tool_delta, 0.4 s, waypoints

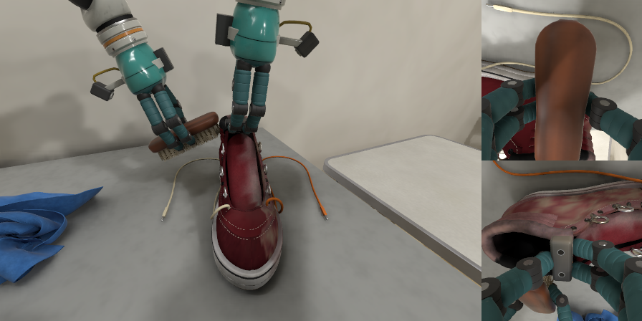R -2 112 318, -15 98 12, 15 14 -98, 12, tips 0 -14 145, 12 15 146, -12 14 145. L -101 151 349, 38 92 5, -14 1 99, 27, tips 0 22 145, 12 -21 146, -12 -22 145. Base. Head -12 30. Camera 1061, 0 50 86, 100 0 0

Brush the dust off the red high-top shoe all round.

R500500501500500500488t500531482i500475488m500476488 L495538501502500504485t500470485i500524490m500525490
